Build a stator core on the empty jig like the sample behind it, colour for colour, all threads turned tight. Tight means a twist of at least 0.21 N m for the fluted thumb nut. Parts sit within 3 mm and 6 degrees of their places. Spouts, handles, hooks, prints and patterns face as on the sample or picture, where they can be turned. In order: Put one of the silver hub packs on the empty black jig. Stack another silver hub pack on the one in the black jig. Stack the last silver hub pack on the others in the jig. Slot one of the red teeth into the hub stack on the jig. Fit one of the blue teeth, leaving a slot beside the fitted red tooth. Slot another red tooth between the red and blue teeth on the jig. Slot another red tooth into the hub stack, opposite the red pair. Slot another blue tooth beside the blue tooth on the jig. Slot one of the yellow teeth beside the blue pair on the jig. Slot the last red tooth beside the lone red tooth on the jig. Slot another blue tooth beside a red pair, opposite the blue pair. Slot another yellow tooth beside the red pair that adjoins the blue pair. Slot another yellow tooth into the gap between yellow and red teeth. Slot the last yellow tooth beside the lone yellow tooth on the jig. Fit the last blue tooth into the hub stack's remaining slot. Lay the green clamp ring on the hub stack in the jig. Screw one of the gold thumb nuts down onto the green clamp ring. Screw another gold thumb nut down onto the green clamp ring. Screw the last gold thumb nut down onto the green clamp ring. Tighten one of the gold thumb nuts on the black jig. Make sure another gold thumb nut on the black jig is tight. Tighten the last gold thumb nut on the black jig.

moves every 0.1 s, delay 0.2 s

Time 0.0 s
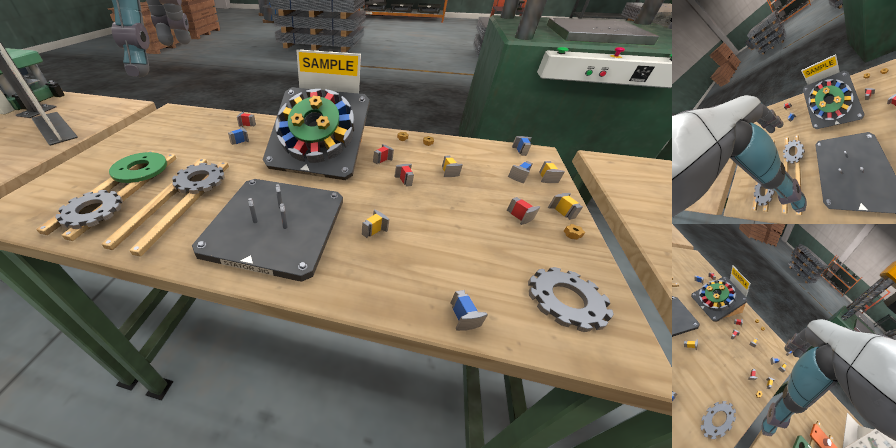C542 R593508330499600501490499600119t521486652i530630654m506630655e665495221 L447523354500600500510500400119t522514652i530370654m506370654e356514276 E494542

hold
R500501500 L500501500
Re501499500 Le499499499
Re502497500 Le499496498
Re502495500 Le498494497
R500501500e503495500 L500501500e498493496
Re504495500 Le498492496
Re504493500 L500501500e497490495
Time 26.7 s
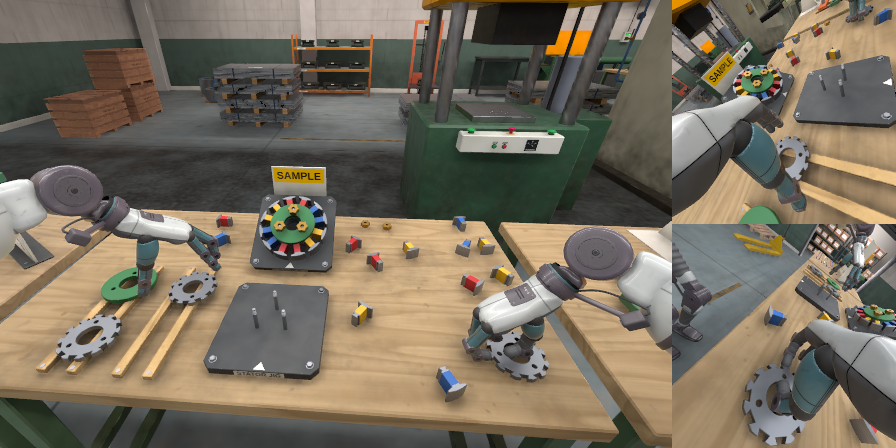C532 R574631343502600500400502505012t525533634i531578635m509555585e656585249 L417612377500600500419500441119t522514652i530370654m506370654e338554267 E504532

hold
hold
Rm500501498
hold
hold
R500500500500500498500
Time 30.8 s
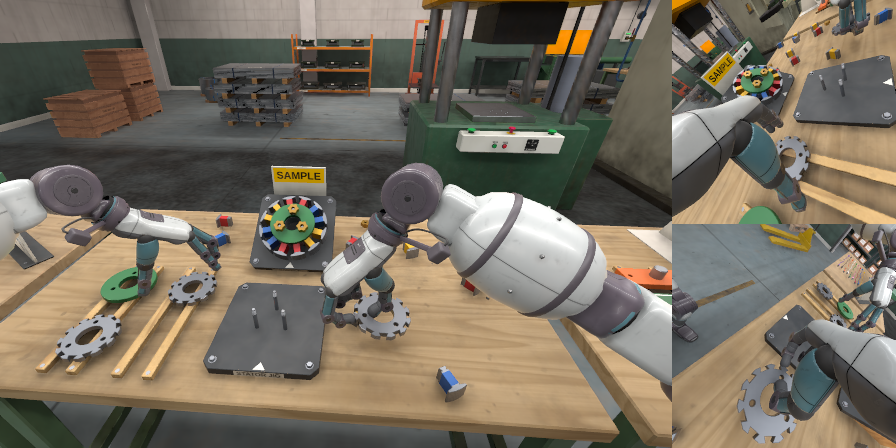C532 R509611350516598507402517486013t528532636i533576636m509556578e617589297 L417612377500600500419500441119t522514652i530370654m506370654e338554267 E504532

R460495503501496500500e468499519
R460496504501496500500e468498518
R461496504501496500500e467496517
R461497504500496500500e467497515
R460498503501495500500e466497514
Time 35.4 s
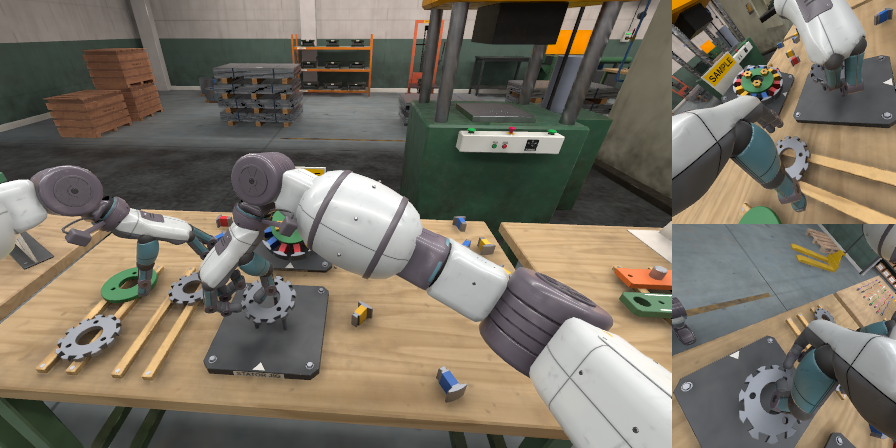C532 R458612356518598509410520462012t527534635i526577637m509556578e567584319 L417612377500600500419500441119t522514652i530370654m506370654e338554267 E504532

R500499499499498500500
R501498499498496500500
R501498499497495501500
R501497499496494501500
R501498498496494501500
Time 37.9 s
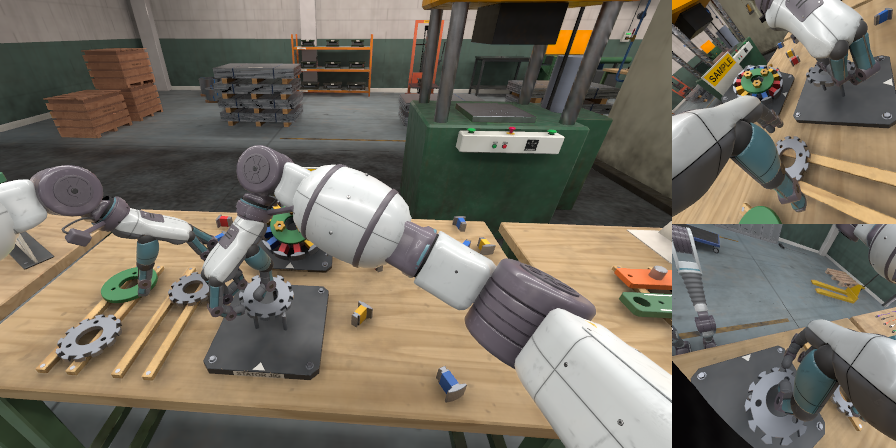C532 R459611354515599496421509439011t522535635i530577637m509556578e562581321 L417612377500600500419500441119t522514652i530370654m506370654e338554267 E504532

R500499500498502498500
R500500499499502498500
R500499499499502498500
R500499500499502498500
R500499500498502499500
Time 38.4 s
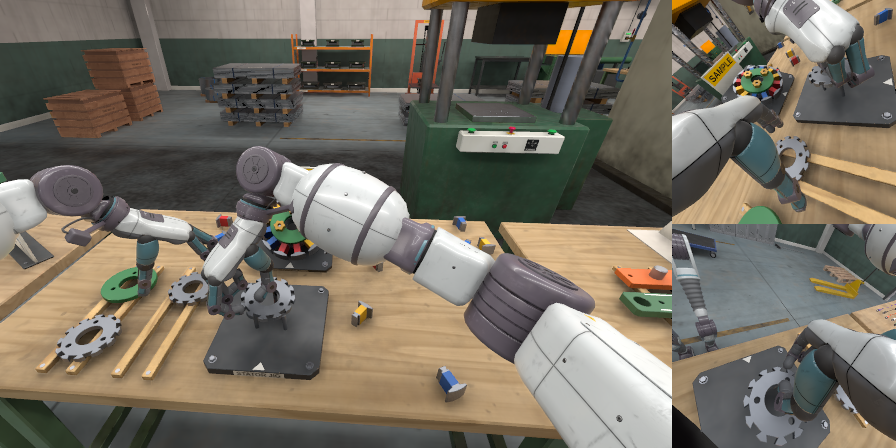C532 R459611354518598492419510442011t522535635i526577637m509556578e561579321 L417612377500600500419500441119t522514652i530370654m506370654e338554267 E504532

R500500500498502498500
R500500500498502498500
R500499500499502498500
R500499500499502498500
R500499500498502498500
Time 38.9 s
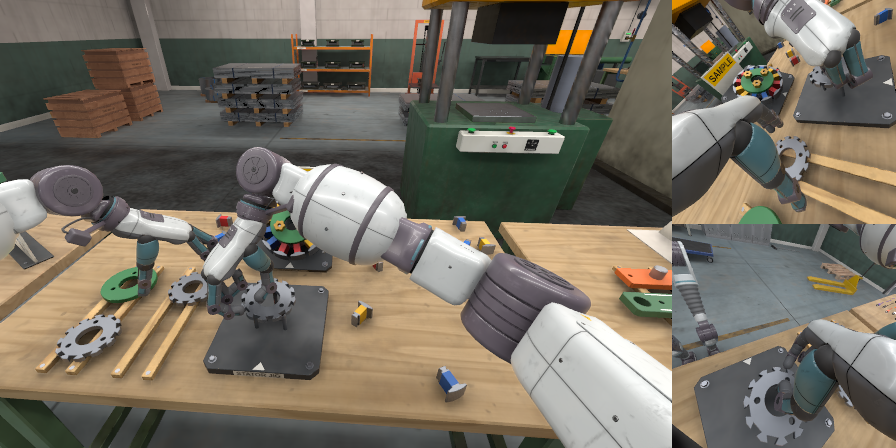C532 R459611354520597487417510444011t522535635i527577637m509556578e560579321 L417612377500600500419500441119t522514652i530370654m506370654e338554267 E504532

hold
R500499500499501499500t504519488
hold
hold
hold
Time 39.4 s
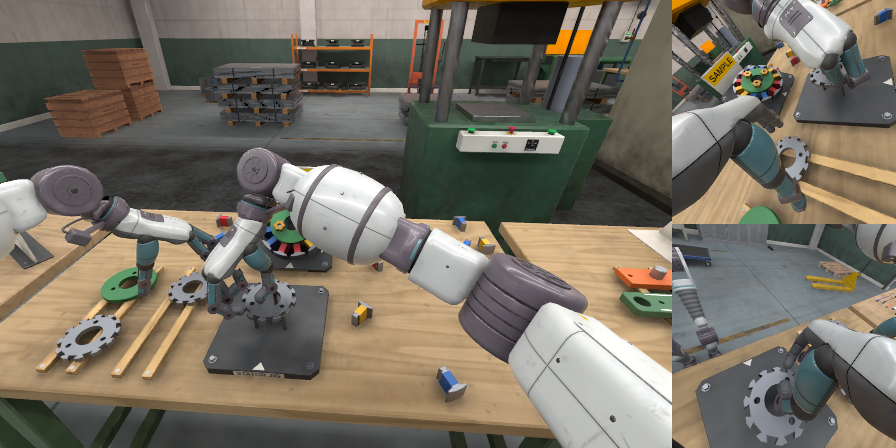C532 R459611353521596484416510446011t522534635i527577637m509556578e559579321 L417612377500600500419500441119t522514652i530370654m506370654e338554267 E504532

hold
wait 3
R500499499500500499500
hold
R500499500499499498500
R500499500499499498500
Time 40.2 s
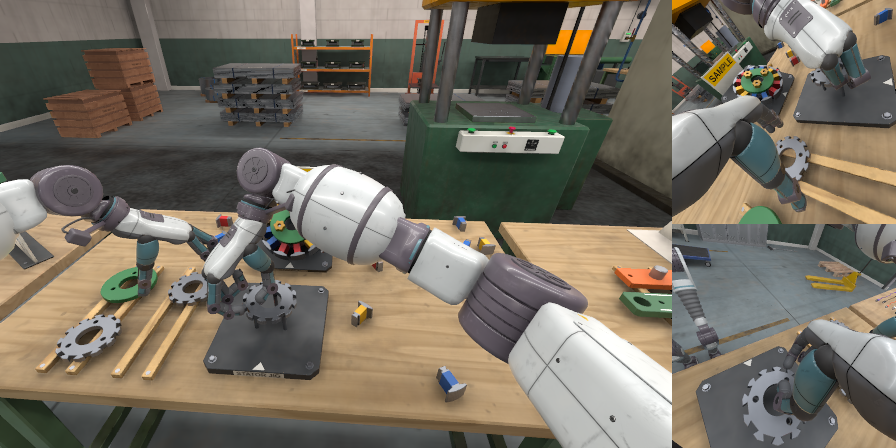C532 R459611353522596484416510446012t523534635i527577636m509556578e559579321 L417612377500600500419500441119t522514652i530370654m506370654e338554267 E504532

R499499499499499498500
R500499499499499498500
R500499500499499498500e497493502
R500499500499499498500e499489503
R500499500499499498500e500488503
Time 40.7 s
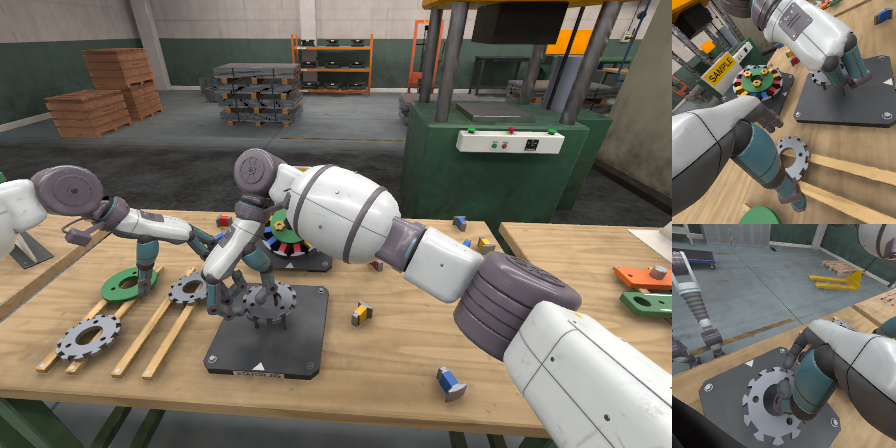C532 R459612353524595482417511445012t523534635i527577636m509556578e557578322 L417612377500600500419500441119t522514652i530370654m506370654e338554267 E504532

R500499499499499498500e499489503
R500499500499499498500e497491502
Re497495501
R500501500500499499500
R500503499
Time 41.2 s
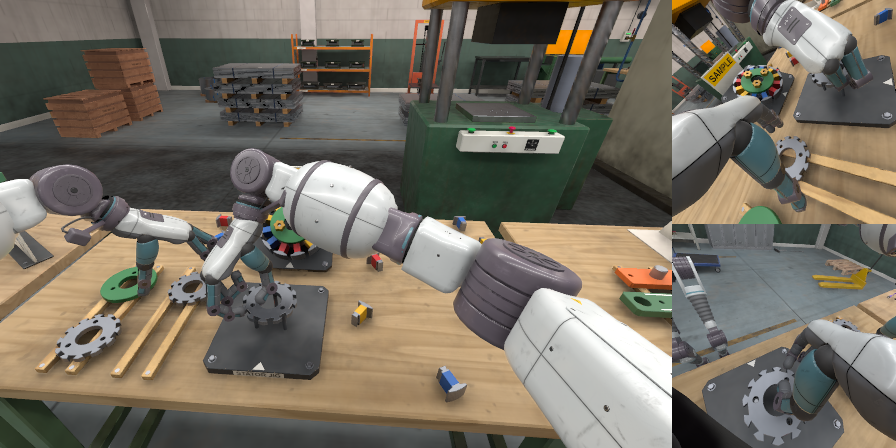C532 R460612353527594481419512443012t523534635i527577636m509556578e556574323 L417612377500600500419500441119t522514652i530370654m506370654e338554267 E504532

R500503499
R500502500
R500501500
hold
hold
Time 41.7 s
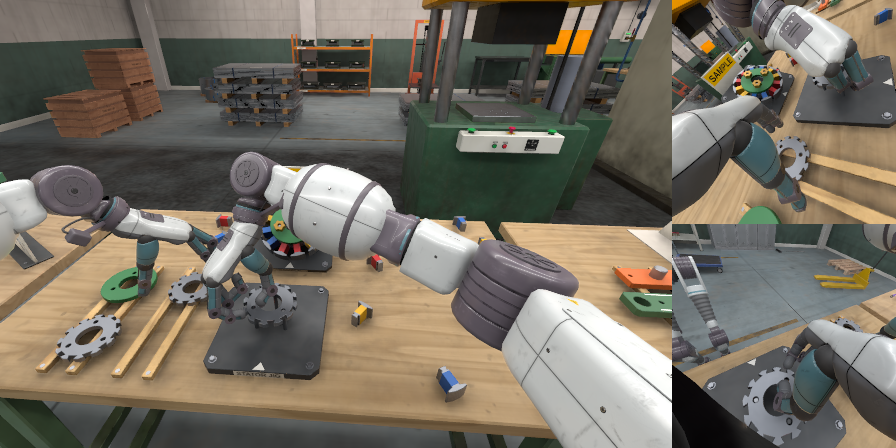C532 R460613353528594480419512442012t523534635i527577636m509556578e556574323 L417612377500600500419500441119t522514652i530370654m506370654e338554267 E504532

Rt504520488i504479489
hold
hold
hold
R500501500
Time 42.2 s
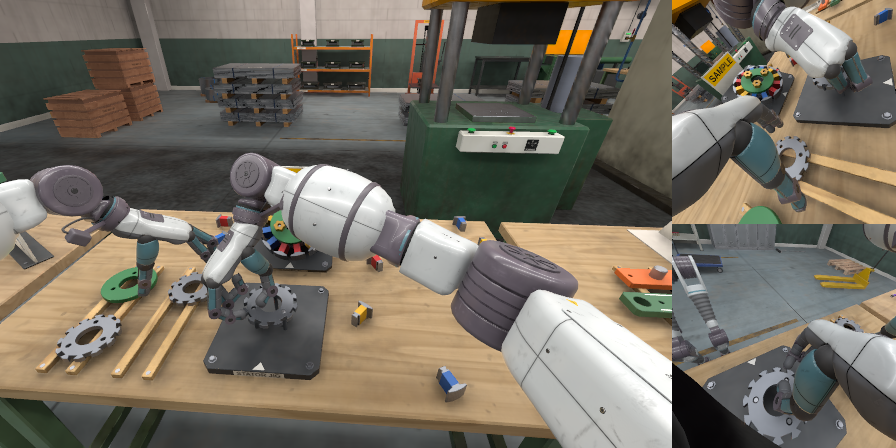C532 R460614353528594481419512442012t524534635i527577636m509556578e556574323 L417612377500600500419500441119t522514652i530370654m506370654e338554267 E504532

R500503500
R500505500
R500506500
R500507500
R500507500
R500506500
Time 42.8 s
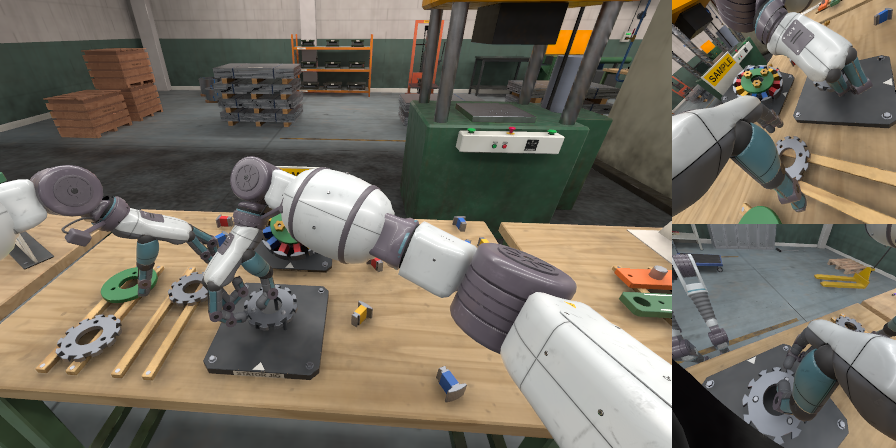C532 R460616353528594481419512442012t524534635i527577637m509556578e556575323 L417612377500600500419500441119t522514652i530370654m506370654e338554267 E504532

R500504500
R500502500
hold
hold
R500501500
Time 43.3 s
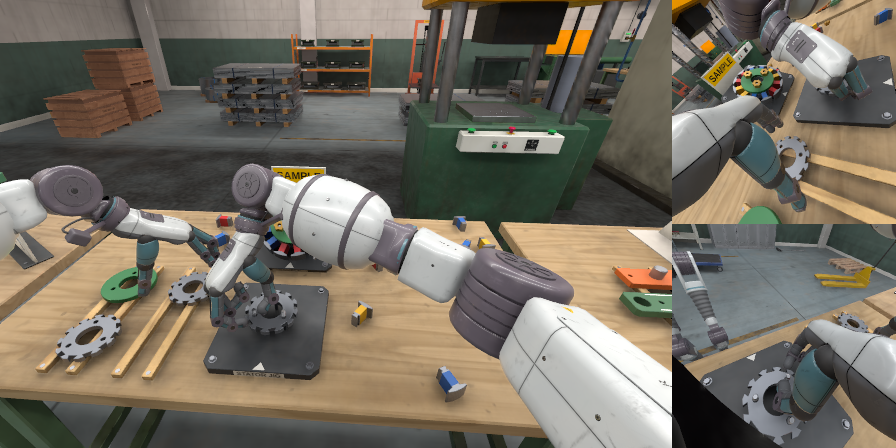C532 R460619353528594480419512442012t524534635i527577637m509556578e555577322 L417612377500600500419500441119t522514652i530370654m506370654e338554267 E504532

R500504500
R500506500
R500508500
R500510500e501503499
R499508500e501502499
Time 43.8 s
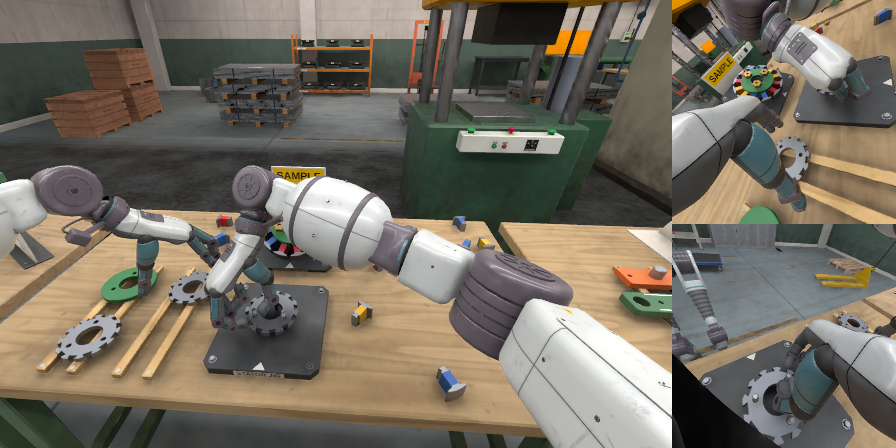C532 R459620353528594481419512442012t524534635i527577637m509556578e555578322 L417612377500600500419500441119t522514652i530370654m506370654e338554267 E504532

R499506500e499501500
R500505500e500502499
R500503500e501501499
Re500500500
hold
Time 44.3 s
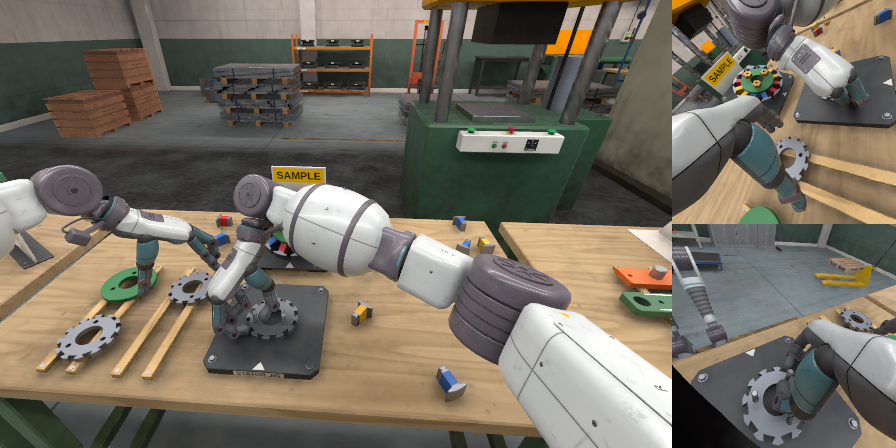C532 R459624353528594480419512442012t524534635i527577637m509556578e555579322 L417612377500600500419500441119t522514652i530370654m506370654e338554267 E504532

hold
R500500500t502511495i502489495 L500501501500505500500t500497501i500503501m500503500
Rt500499500i500499500 L500502503500510500500t500496501m500502500e504500508
R500500500499500500500i500501500 L501504506500519500500t500486504i500509503m500505501
R500499500t500499500 L501505509501526500500t500499500i500501500m500502500
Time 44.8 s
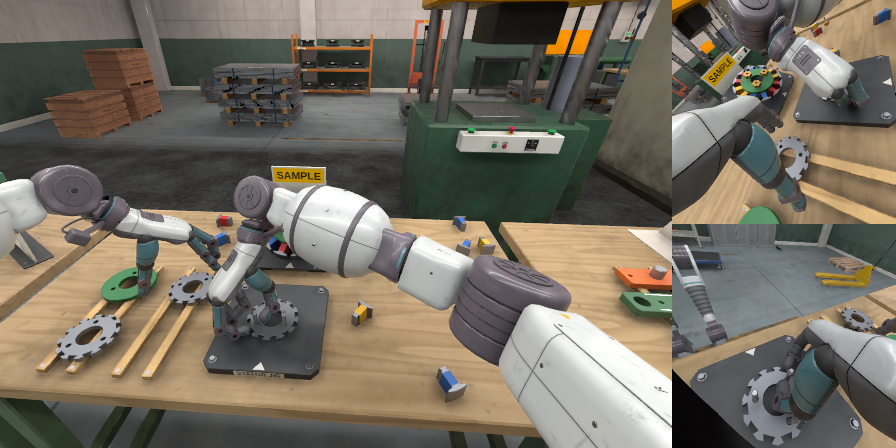C532 R460625353528594481419512442012t524534635i527577637m509556578e555580322 L417612377500600500418500443119t522513652i530371654m506370654e338555267 E504532

Rt500499500i500502500 L502508510500530500500
Rt500498500i500502500 L501509510500530500500i500497499
Rt500494500i499505500m500500501 L501512507500522500500e516506524
Rt500491499i499509499m500499506 L500513504500513501500
R500500500501501502500t499488498i498511498m500498509 L499509501500505501500
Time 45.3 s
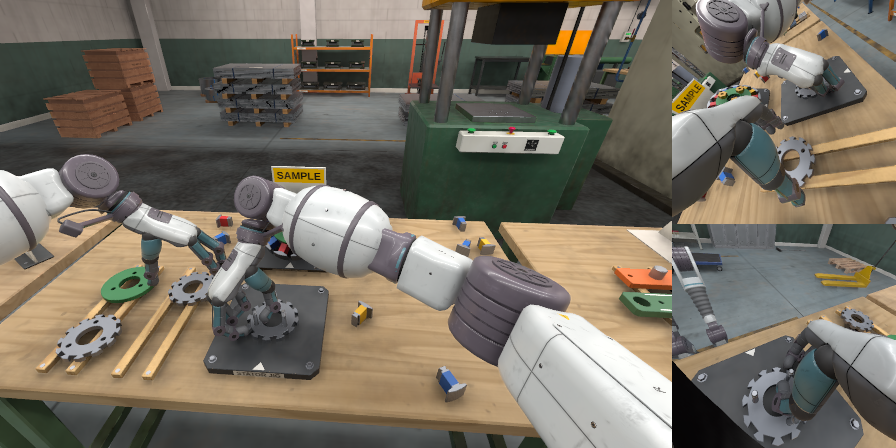C532 R459625353528594480419512442014t525533635i527579637m509556578e555580321 L418615381501600501401501483115t521509653i530374655m506374655e345559279 E504532

R501500501502502503500t496486503i498510499m500498509 L500504500
R502500502503503504500t497488504m500500507
R502500503504503505500t497491504m500501505
R502500503504503506500t497494501m500501504
R501500503504503507500t496497500
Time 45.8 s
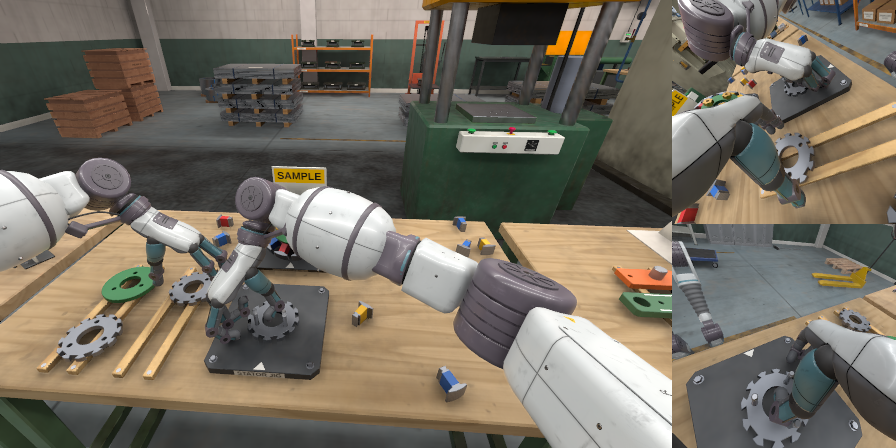C532 R459625353525595483418511444032t524520636i524592635m509553589e558581321 L418619382500600501400500495116t522510653i530374655m506374654e348560283 E504532

R501500502504503506500
R501501502504503506500t498500500
R501501502504503506500t499501500
R500501502504503506500t500502499e517504496
R500500501505503506500t500502499
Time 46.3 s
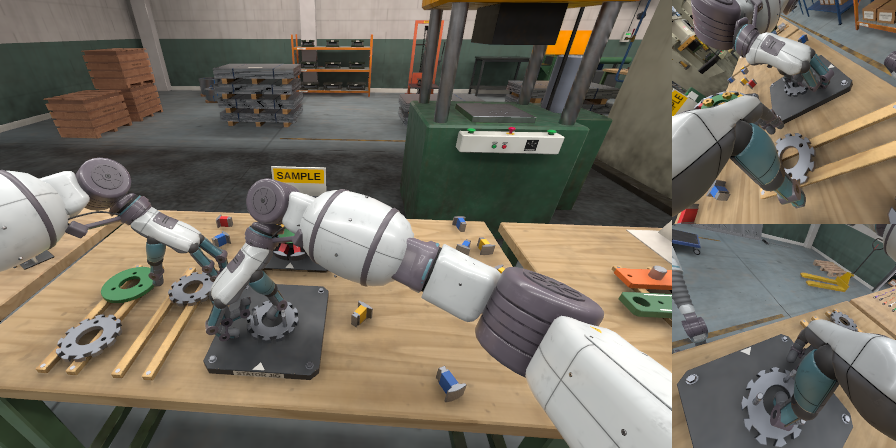C532 R459625354515598490414508450036t522517638i524593636m509554593e566584319 L418619382500600501400500495116t522510653i530374655m506374654e348560282 E504532

R500500501505503505500t501503500
R500499500505503505500t502503499
R500497500505503505500t502504498
R500487500t501503496
R500474500502501502500t501502497
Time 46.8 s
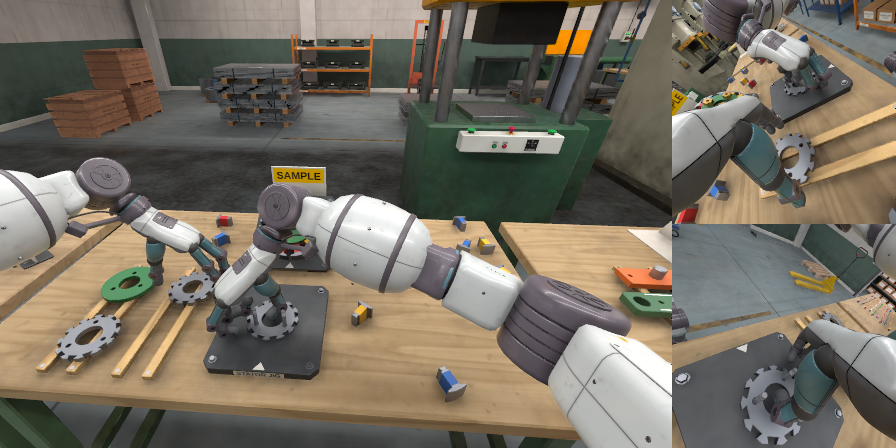C532 R458625355505600498411504455032t523521637i524593636m509554593e573586317 L418619382500600501400500495116t522510653i530374655m506374654e348560282 E504532

R500466501
R503465501500502500500
R516469504499509500500e519485500
R533476508499518500500e539489493
R550487512500527501500e558497483
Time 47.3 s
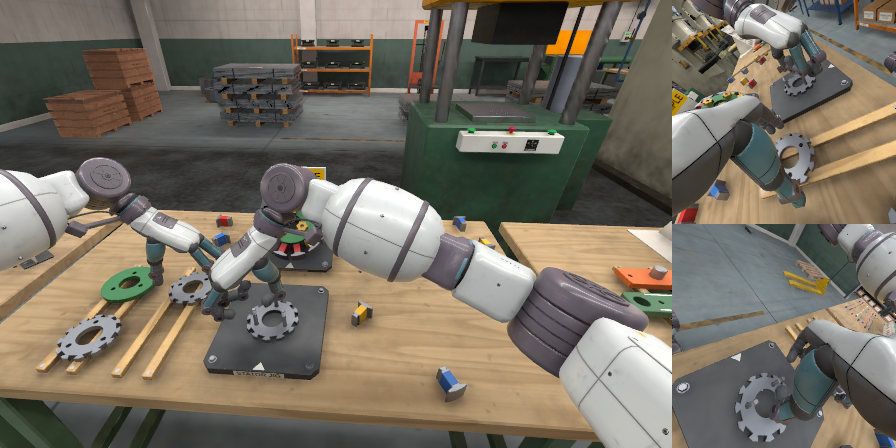C532 R459613355502600502410502457029t524524633i524593636m509554593e576582318 L418619382500600501400500495116t522510653i530374655m506374654e348560282 E504532

R560495514500533501500e566500476
R564502515500535501500e568502470
R563505514500535501500e563502467
R562509514500535501500e558502465
R561510514500535501500e553500464
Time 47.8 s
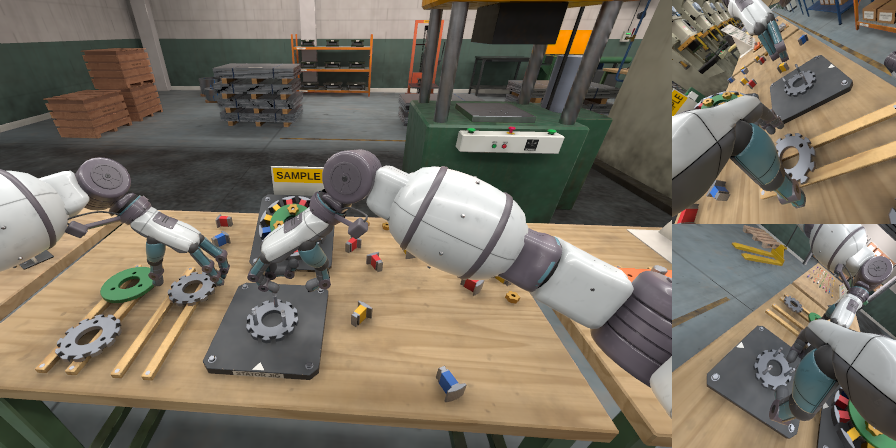C532 R483606361501600500400501503029t524524633i524593636m509554593e603579309 L417619382500600501400500495116t522510653i530374655m506374654e348560282 E504532

R560511514500533501500
R555509512500531501500
R542507510500524500500
R526505506501515499500
R512502504501507499500
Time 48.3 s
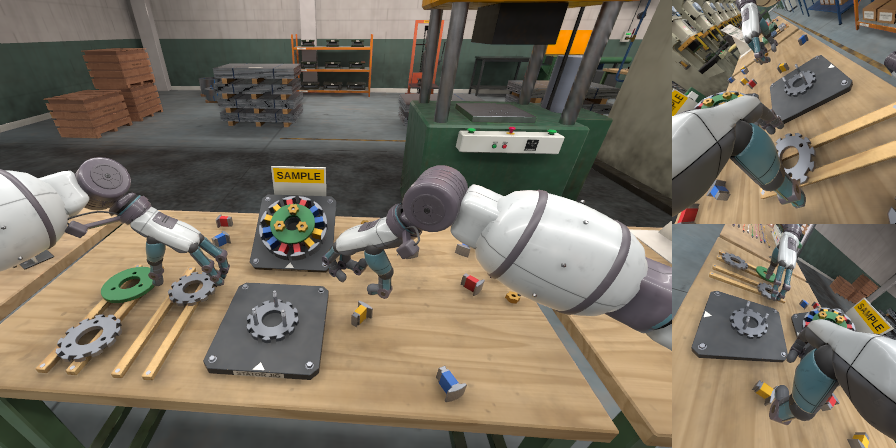C532 R513611368499600499419500559029t524524633i524593636m509554593e628580292 L417619382500600501400500495116t522510653i530374655m506374654e348560282 E504532

hold
hold
hold
L500504500
L500509501
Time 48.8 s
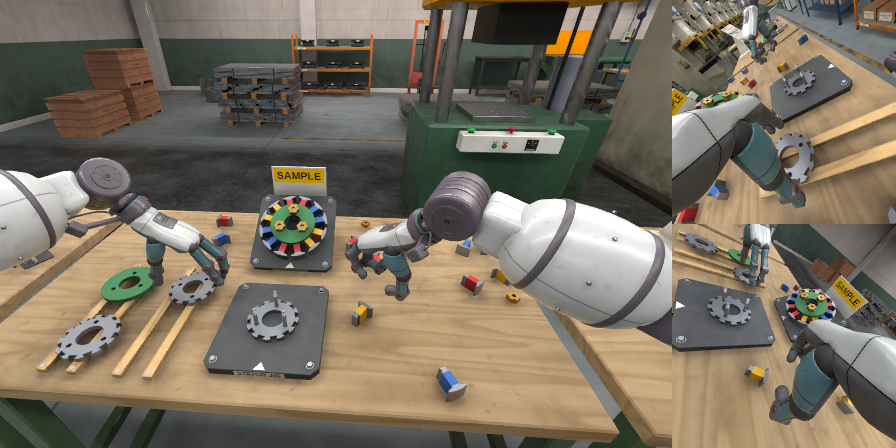C532 R521612369499600500429499570029t524524633i524593636m509554593e633580288 L418619382500600501400500495116t522510653i530374655m506374654e348560282 E504532

L500515501
L500516501
L500511500
hold
hold
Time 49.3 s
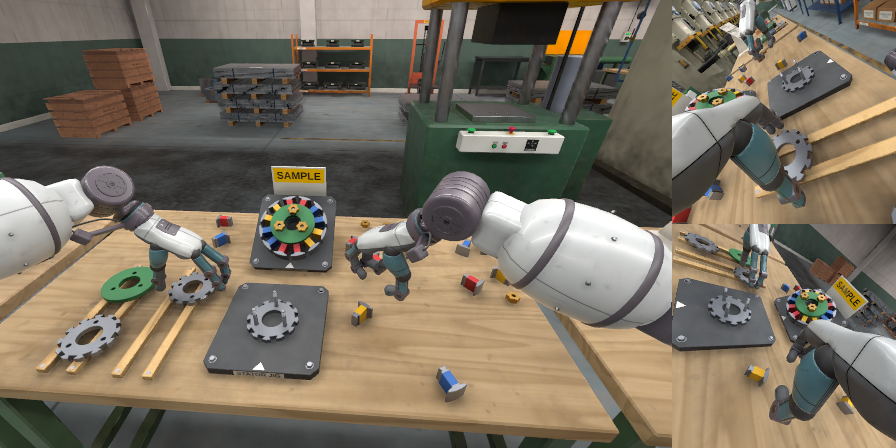C532 R521612369500600500428500570029t524524633i524593636m509554593e632580288 L418624382500600501400500495116t522510653i530374655m506374654e348562283 E504532

hold
Lt500496501i500502500m500502500
Lt500493501i500505500m500505500
Li500505500m500505500
Lt500496500i500504500m500505500
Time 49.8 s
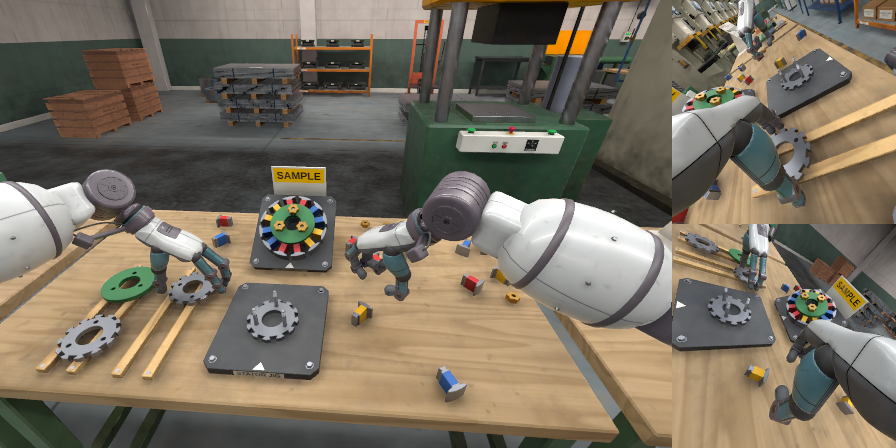C532 R521612369500600500428499570029t524524633i524593636m509554593e632580288 L418625382500600501400500495113t522508653i530376655m506375654e348562283 E504532

Lt500497500i500504500m500505500
Lt500497500i500504500m500505500
Lt500497500i500499500m499500500
Lt500495501i500503501m500502500
Lt500480501i500514501m500507500
Lt501466500i500524501m501513500
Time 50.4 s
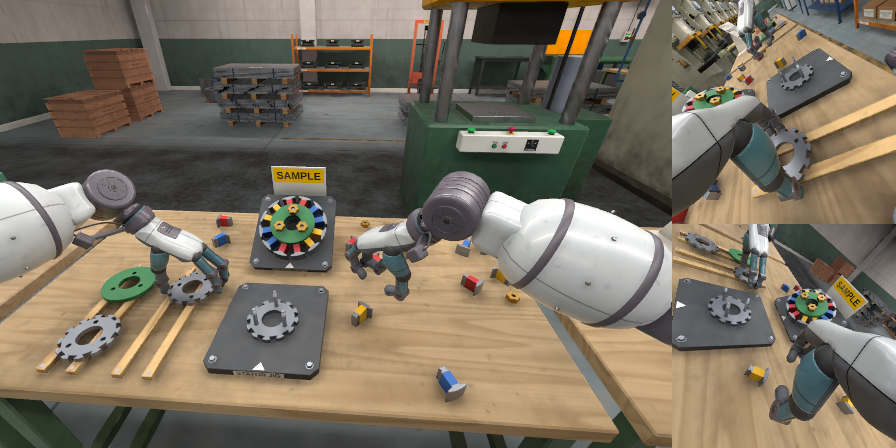C532 R521612369499600500428499570029t524524633i524593636m509554593e632580288 L418625382500600501400500495100t522502654i530382655m506382654e348562283 E504532

Lt502462498i499525500m500514499
Lt502462498i499525500m500514499
Lt502462498i499525500
hold
hold
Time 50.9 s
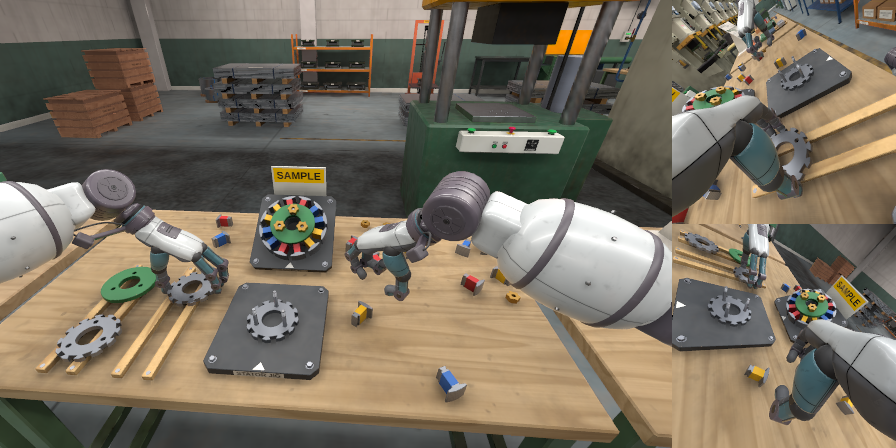C532 R521612369500600500428499570029t524524633i524593636m509554593e632580288 L418625382500600501400500495094t521498654i530384655m505384654e348562283 E504532

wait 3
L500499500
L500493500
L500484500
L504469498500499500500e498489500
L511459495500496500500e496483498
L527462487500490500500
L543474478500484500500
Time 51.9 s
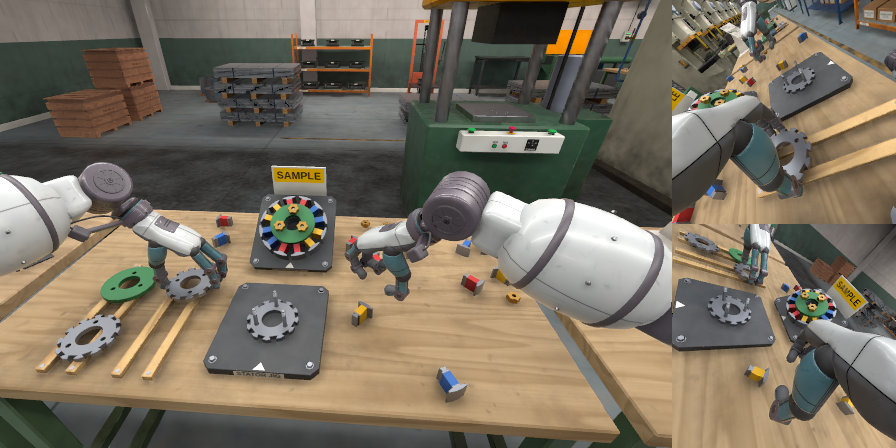C532 R521612369500600500428500570029t524524633i524593636m509554593e633580287 L418620382500600500400500494094t522498654i530384655m505384654e348560282 E504532

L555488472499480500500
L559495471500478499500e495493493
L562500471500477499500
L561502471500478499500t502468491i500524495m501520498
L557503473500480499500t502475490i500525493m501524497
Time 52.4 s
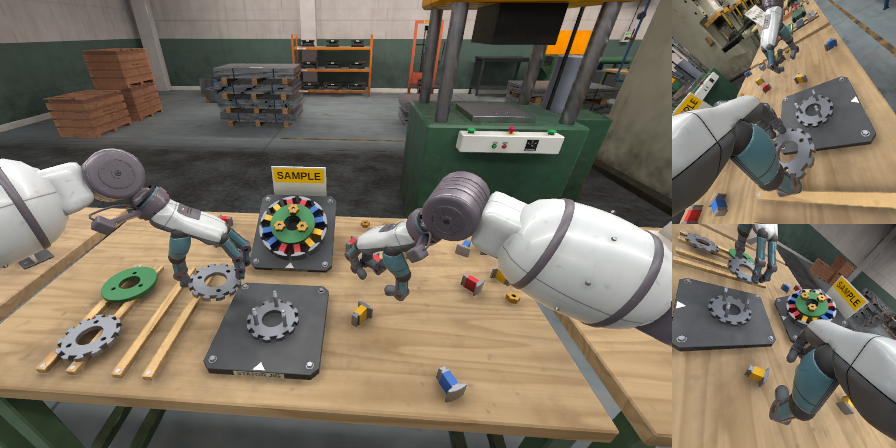C532 R521612369500600500428500570029t524524633i524593636m509554593e632580288 L439608372499600500406499467063t522479655i529400656m505392654e345555278 E504532

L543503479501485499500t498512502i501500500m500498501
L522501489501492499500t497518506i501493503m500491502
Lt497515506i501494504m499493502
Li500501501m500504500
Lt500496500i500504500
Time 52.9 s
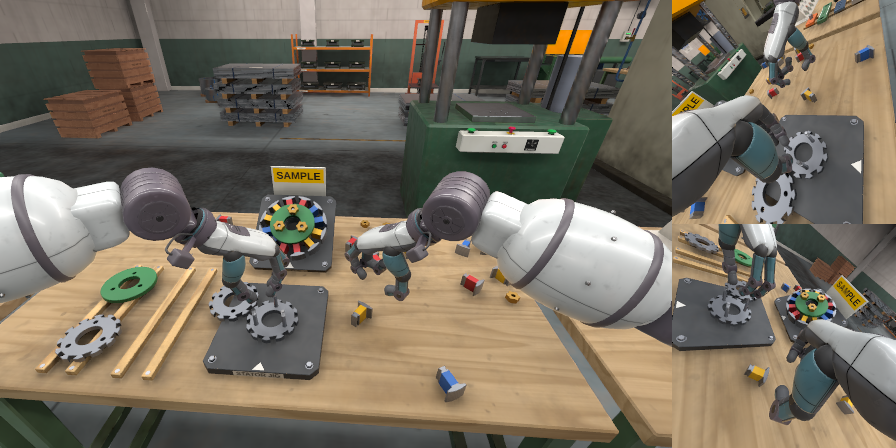C532 R521612369499600500428500570029t524524633i524593636m509554593e632580288 L462609360499600501420500440031t522462652i530417653m506403654e347555282 E504532

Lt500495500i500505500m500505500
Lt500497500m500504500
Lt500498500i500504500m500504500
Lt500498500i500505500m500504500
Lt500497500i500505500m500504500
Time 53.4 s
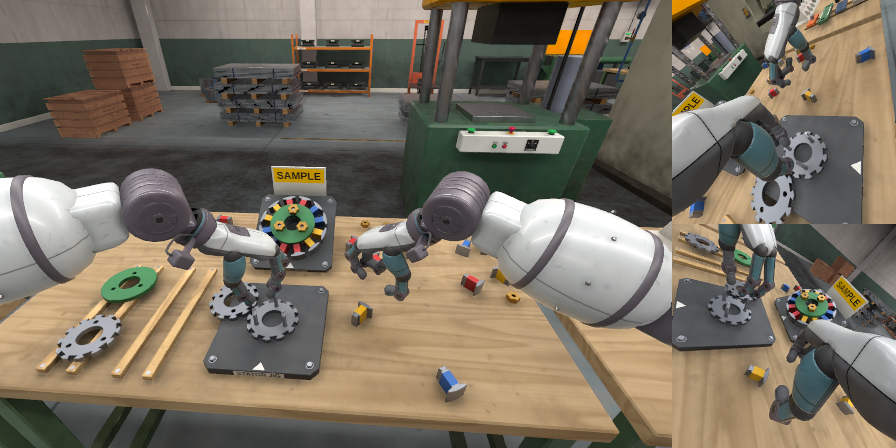C532 R521612369499600500428499570029t524524633i524593636m509554593e632580288 L462609361500600501420500440025t521461653i530422655m506409654e347555282 E504532

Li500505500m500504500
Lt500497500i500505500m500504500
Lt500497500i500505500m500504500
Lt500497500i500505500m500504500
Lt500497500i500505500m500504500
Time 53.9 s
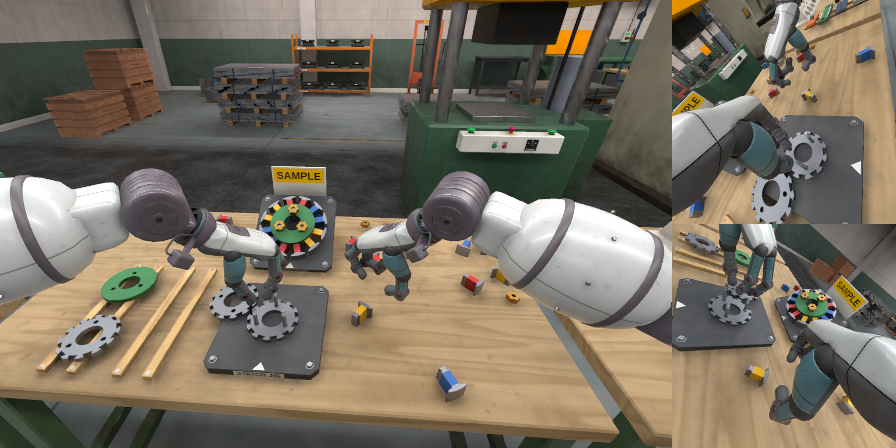C532 R521612369500600500428499570029t524524633i524593636m509554593e632580288 L462609361500600501420500440015t522458653i530429655m506415654e347555282 E504532

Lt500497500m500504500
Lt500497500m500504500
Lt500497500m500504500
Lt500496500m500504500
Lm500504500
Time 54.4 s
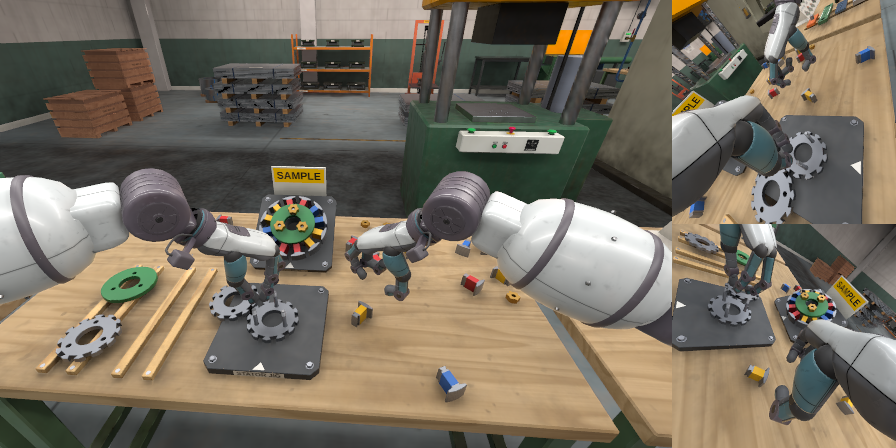C532 R521612369500600500428499570029t524524633i524593636m509554593e632580288 L462609361500600501420500440005t522453653i530435655m506422654e347555282 E504532

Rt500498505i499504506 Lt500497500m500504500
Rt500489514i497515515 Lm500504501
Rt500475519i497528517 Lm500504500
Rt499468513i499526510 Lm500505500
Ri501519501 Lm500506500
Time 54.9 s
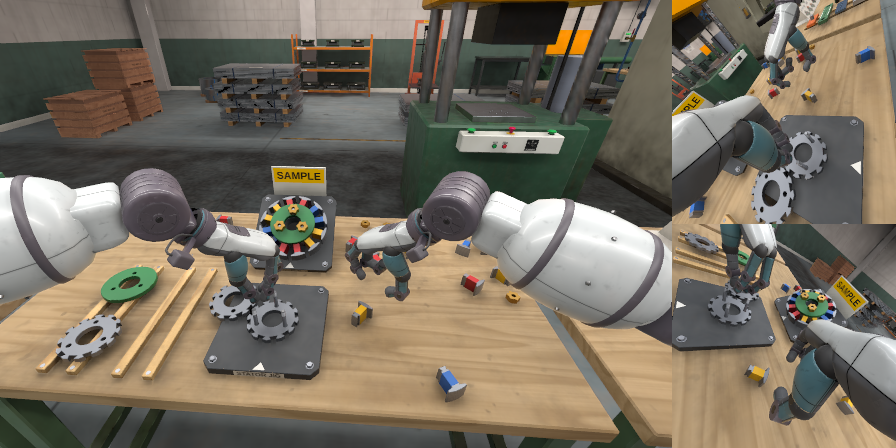C532 R521612369500600500428499570036t524520640i523600644m509554593e632580288 L462609361500600501420500440000t522450654i530434655m506428655e347555282 E504532

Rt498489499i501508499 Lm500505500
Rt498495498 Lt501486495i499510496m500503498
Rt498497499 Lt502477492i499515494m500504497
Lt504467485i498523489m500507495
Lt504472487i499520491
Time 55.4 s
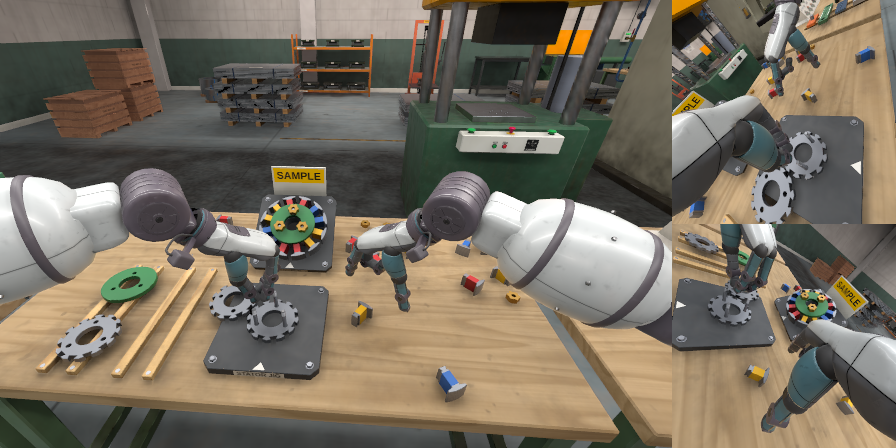C532 R521612369500600500428499570083t523488652i522630653m509554593e632580288 L462609361500600501420500440000t522449653i530435655m506435654e347555282 E504532

Lt502485493i498513495m500502499
Lt501491495i499509496m500499500
Lt501496498i501506498m500498501
Rt500503501i500497501 L499497500t501502500i501499500m500493503
Rt500507502i500494502 L497491502t499527505i502474505m499472506
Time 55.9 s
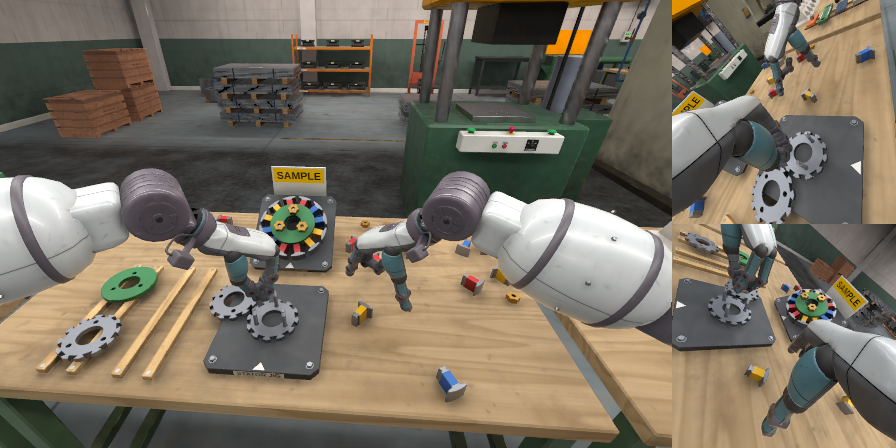C532 R521612369500600500428499570085t521486652i522630653m509554593e632580288 L462609361500600501420500440000t520446652i530435655m505436652e347555282 E504532

Rt500510501i500491501 L487490507501503499500t498550503i502452503m500448503
Rt500511501i500489501 L473497515503507498500t501557500i499445498m501449499
Rt500510500i500490500 L462509520503509496500t501541496i498465495
Rt500510500i500490500 L460518522503510496500i498483496m501486497
Rt500510500i500490500 L469522518502508497500t501507498
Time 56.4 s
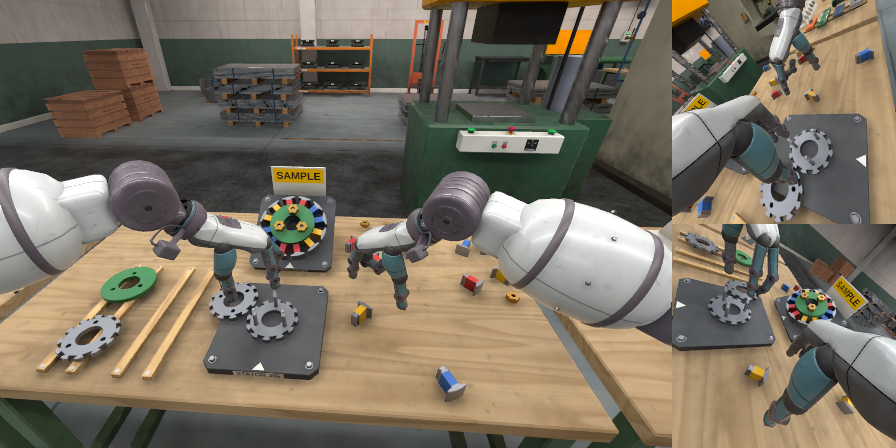C532 R521612369499600500428499570069t522497654i522619655m509554593e632580288 L457606363501600503417502444082t519491656i533390659m505388657e345554279 E504532

Rt500510500i500489500 L484521510e498504496
Rt500510500i500490500 L495514504t501500500
Rt500509500i500489500 Li499500500
Rt500509500i500489500 Lt500499501i499501500
Rt500509500i500489500 L500500499
